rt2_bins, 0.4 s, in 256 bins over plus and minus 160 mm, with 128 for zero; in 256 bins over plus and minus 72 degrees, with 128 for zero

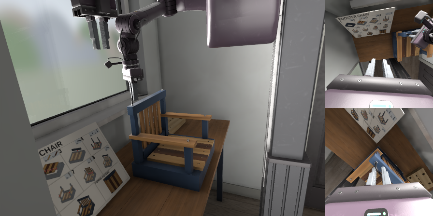R 448 31 370, 0 0 -100, 78 -63 0, 15. L 402 240 575, 0 0 -100, -24 -97 0, 20. Base. Camera 12 694 546, 41 -87 -29, -91 -41 -7

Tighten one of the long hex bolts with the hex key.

0 124 129 127 128 128 99 223 128 128 128 128 128 128 208 128 128 128
